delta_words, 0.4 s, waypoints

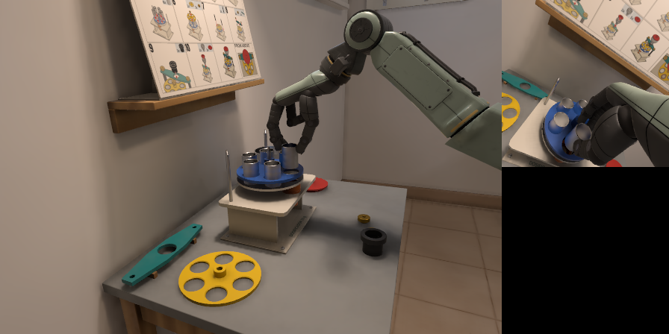R 77 189 697, -12 99 1, -82 -10 56, 27, tips 19 33 148, 31 80 150, 8 79 150, -14 51 67. Camera 397, -2 32 95, 100 6 0

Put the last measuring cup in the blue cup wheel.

R right 1 down 4 away 1 tipaway 0 close 15t502517495i499491498m499492497r500500500
